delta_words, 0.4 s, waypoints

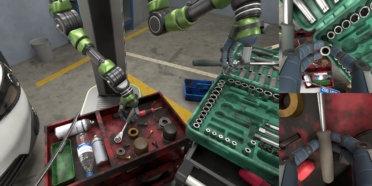R -61 664 562, -6 98 -17, -94 0 35, 19, tips 0 -19 145, 12 17 146, -12 17 146. L 299 295 473, 0 100 0, 20 0 -98, 9, tips 0 16 145, 12 -11 146, -12 -11 146. Camera 1205, -1 66 75, 100 1 0

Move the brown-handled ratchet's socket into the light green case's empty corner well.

R left 1 down 1 tipaway 0 close 15t500526488i500478490m500480491 L left 1 down 8 away 2 tipnear 2 ccw 1 tipright 3 close 9t500487495i500510496m500510496
